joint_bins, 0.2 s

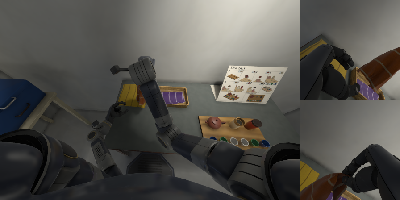R joints -43 45 0 99 -34 -94 24, 518 57 380, 34 1 -94, 94 2 34, 0, tips 16 36 125, 23 49 125, 8 50 126, -10 43 56, -22 42 51. L joints 59 -22 -15 94 88 -67 -20, 422 183 171, 49 -87 -8, -87 -49 0, 40, tips 15 -19 124, 23 -74 125, 7 -74 125, -10 -40 66, -21 -39 59. Torso joints 650. Base. Head 3 56. Camera 102 4 740, 56 3 -83, 5 -100 0

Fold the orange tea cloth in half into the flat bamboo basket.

126 133 128 110 119 132 144 0 128 128 128 128 128 128 128 128 128 128 128 128 128 128 128 135 114 119 138 130 144 124 105 128 128 128 128 128 128 128 128 128 128 128 128 128 128 128 128 128 128 128 128 128
